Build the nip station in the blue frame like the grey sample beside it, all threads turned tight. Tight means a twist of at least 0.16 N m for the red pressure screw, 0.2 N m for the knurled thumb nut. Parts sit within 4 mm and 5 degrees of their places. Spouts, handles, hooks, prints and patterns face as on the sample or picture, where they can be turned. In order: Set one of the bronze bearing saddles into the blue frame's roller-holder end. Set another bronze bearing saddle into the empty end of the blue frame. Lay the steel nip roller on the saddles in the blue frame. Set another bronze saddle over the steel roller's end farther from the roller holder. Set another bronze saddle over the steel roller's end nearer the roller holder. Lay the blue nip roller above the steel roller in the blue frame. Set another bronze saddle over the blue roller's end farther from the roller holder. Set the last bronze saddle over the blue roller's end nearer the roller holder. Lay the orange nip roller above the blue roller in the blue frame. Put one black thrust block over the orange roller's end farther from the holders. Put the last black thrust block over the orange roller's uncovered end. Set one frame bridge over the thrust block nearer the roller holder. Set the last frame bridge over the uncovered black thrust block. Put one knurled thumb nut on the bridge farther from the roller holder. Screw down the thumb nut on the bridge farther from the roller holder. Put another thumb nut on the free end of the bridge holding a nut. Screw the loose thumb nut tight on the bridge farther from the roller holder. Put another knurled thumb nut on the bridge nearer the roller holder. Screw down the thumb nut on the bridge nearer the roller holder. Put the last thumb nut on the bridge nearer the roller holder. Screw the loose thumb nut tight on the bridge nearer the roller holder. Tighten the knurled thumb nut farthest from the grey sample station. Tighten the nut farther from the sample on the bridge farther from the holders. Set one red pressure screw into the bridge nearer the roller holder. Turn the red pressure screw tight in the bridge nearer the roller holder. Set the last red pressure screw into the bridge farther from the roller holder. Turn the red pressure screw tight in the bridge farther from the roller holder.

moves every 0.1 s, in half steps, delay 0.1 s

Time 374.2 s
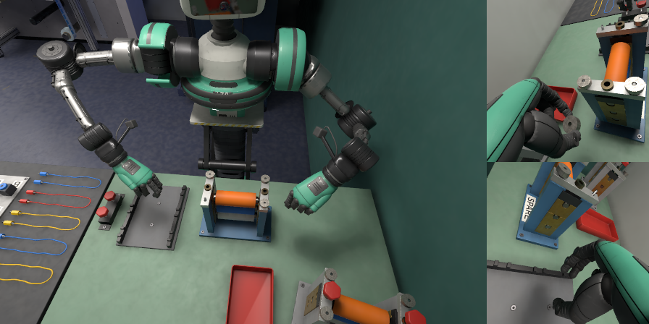C552 R427674358500600500587500451038t515520624i524573626m506574625r490540566l479538559e358611434 L535656336489598515582501558011t515471624i515436625m506455562r490458556l478458551e598648407

L398458505497486497500
L393472508494484498500
L390486511491482495500
L389498512491482492500
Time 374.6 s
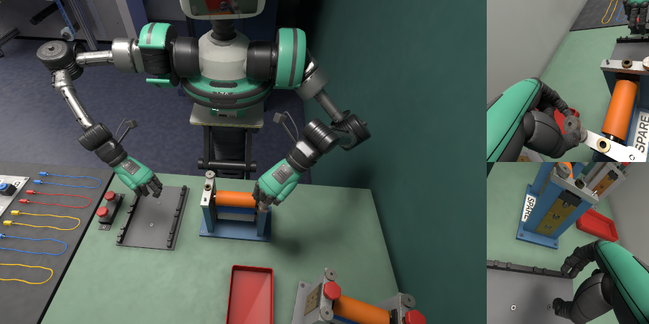C552 R427674358500600500587500451038t515520624i524573626m506574625r490540566l479538559e358611434 L513649337490599511574500567011t515471624i515436625m506455562r490458556l478458551e589648395

L388506514489482491500
L392512515489482488500
L400514514491482489500
L413516512492484491500
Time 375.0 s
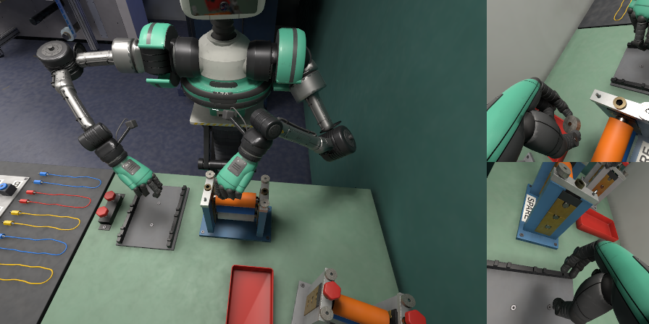C552 R427674358500600500587500451038t515520624i524573626m506574625r490540566l479538559e358611434 L489651340497600503565500576011t515471624i515436625m506455562r490458556l478458551e575649383

L431516509492488493500
L451514508494492495500
L466514505495496496500
L482512503498498499500
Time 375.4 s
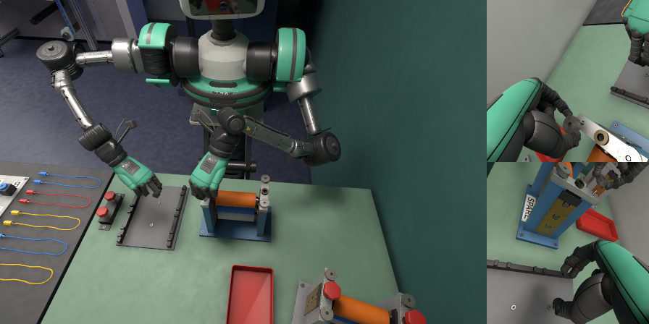C552 R427674358500600500587500451038t515520624i524573626m506574625r490540566l479538559e358611434 L476654341502600498558501581011t515471624i515436625m506455562r490458556l478458551e561649377

L493506502500498500500
hold
Lt500490497r500499499
hold
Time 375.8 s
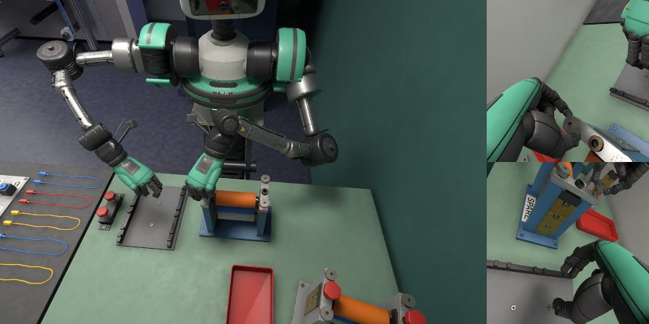C552 R427674358500600500587500451038t515520624i524573626m506574625r490540566l479538559e358611434 L474655342503600497557501582011t515471624i515436625m506455562r490458556l478458551e559650377

L501500498
L504500495502500501500
L505500494503500503500
L505500494505500504500
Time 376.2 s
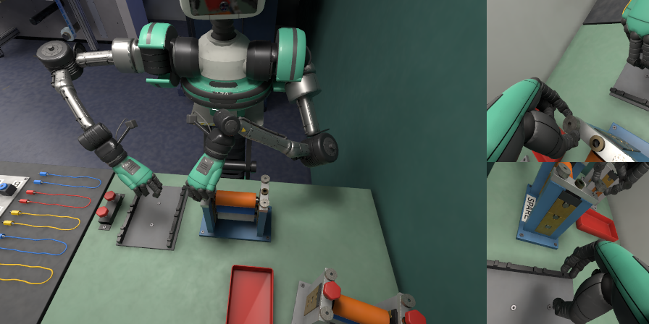C552 R427674358500600500587500451038t515520624i524573626m506574625r490540566l479538559e358611434 L474656341502600498557500582011t514471624i515435625m506455562r490457555l478458551e559650377

hold
L501500498
hold
L500502500
L500504500
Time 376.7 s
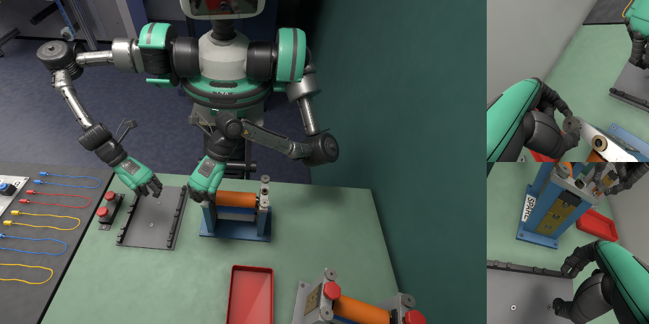C552 R427674358500600500587500451038t515520624i524573626m506574625r490540566l479538559e358611434 L475656340500600500557500582011t514471624i515435625m506455562r490457555l478458551e560650377

L500504500
L500504500
L500506500
L500506500
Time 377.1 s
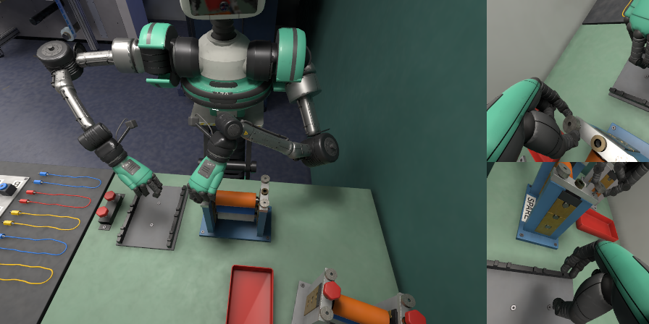C552 R427674358500600500587500451038t515520624i524573626m506574625r490540566l479538559e358611434 L475657340500600500557500582011t514471624i515435625m506455562r490457555l478458551e560650377

L500504500
L500504500
L502504501
L502506501
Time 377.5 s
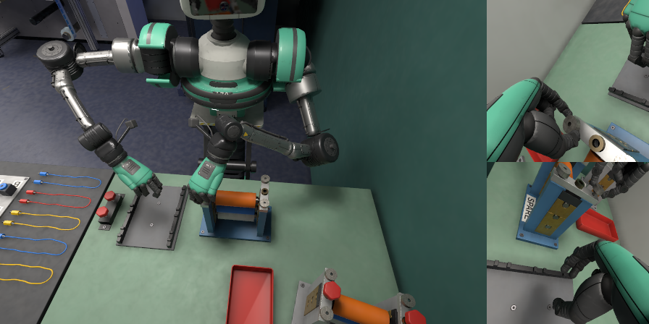C552 R427674358500600500587500451038t515520624i524573626m506574625r490540566l479538559e358611434 L475658340500600500557500582011t514471624i515435625m506455562r490457555l478458551e561651378

L500506500
L501506498
L500498500
L500498500
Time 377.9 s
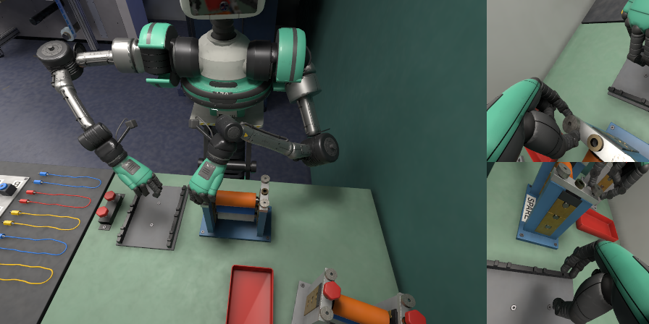C552 R427674358500600500587500451038t515520624i524573626m506574625r490540566l479538559e358611434 L475659340500600500557500582011t514471624i515436625m506455562r490457555l478458551e561651378

hold
hold
hold
hold
L503500500500520500500
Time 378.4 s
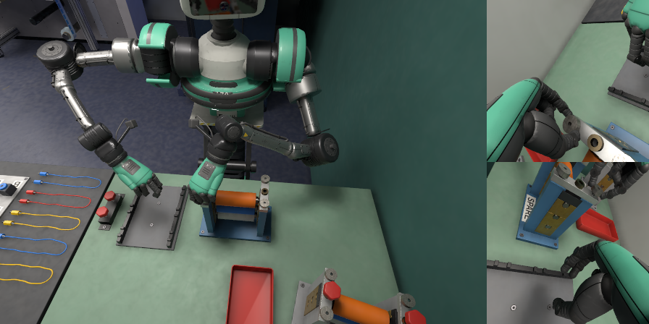C552 R427674358500600500587500451038t515520624i524573626m506574625r490540566l479538559e358611434 L475659341500600500557500582011t514471624i515436625m506455562r490457555l478458551e561651378

L503498500500544500500
L503498500502564501500
L504498501502580501500t501489498i502511497
L504498501499586502500
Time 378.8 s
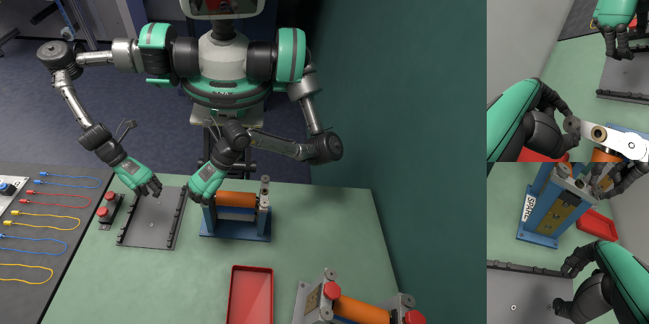C552 R427674358500600500587500451038t515520624i524573626m506574625r490540566l479538559e358611434 L475659341501600500583499556011t515471623i515435625m506455562r490457555l478458551e564650379

L504498501499586502500t500493499i501509498
L503498500500572503500t499498499i500503499
L502498501502554501500t500501500i500501500
L502498501502530501500t499502500i500499500
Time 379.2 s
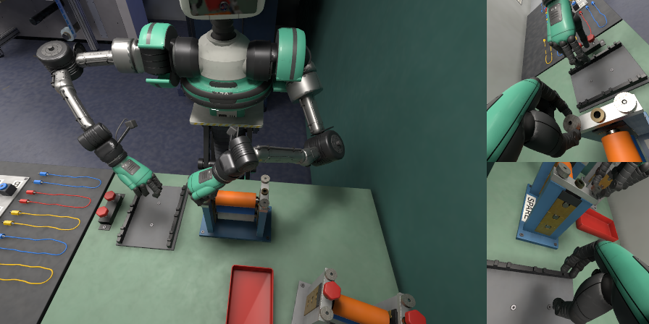C552 R427674358500600500587500451038t515520624i524573626m506574625r490540566l479538559e358611434 L475659341500600500600500503011t516471624i515434625m506455562r490457555l478458551e564648377

L501500498t499502500i500499500
L500500484t499503500i500499500
L499498473t500501500i501502499m500501512r500503511l501503509
L498498475t500494499i501508498m500501511r500503510l501503508
